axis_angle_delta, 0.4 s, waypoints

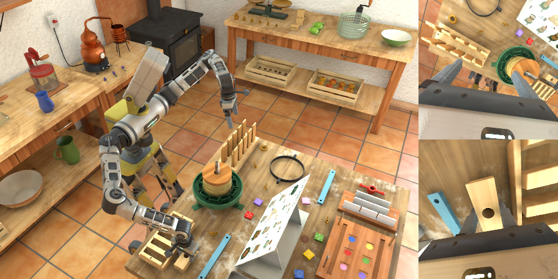R 517 -360 28, 0 0 -100, -100 2 0, 45. L 440 219 353, 21 0 -98, 26 -96 6, 110. Base. Camera 1005 -924 1358, -39 63 -67, 86 50 -3

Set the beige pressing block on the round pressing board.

right position: 0.0 0.0 2.3; rotation: 0.18 -0.91 -0.36 0.1; gripper: 3.5
left position: 0.0 0.0 -0.1; rotation: 0.06 -0.98 0.18 0.2
base: 0.0 0.0 0.0
